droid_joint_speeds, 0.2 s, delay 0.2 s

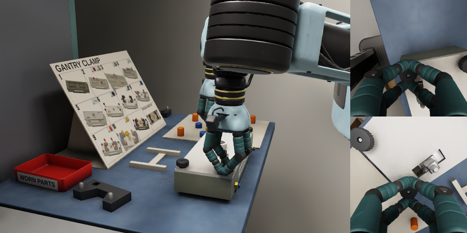R joints 93 46 -95 114 -89 87 -165, 425 -144 76, 0 0 -100, 61 79 0, 0, tips 19 -3 128, 19 4 130, -19 2 129, -19 -3 129. L joints 111 52 -112 136 -85 78 70, 330 146 76, 0 0 -100, 98 -20 0, 0, tips 19 5 130, 19 -5 131, -19 -6 130, -19 4 130. Torso joints 680. Base. Camera 200 834 370, 32 -91 -26, -94 -33 0

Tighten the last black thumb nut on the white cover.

[0.05, -0.01, -0.06, -0.01, 0.03, -0.03, 2.18, 1.00, 0.000, 0.017, -0.016, 0.000, -0.018, -0.028, 0.000, -0.021, -0.027, 0.000, 0.022, -0.026, -0.08, 0.03, 0.09, -0.01, -0.02, 0.05, -1.81, 1.00, 0.000, 0.000, 0.000, 0.000, 0.000, 0.000, 0.000, 0.000, 0.000, 0.000, 0.000, 0.000, -0.002, 0.000, 0.000, 0.00]
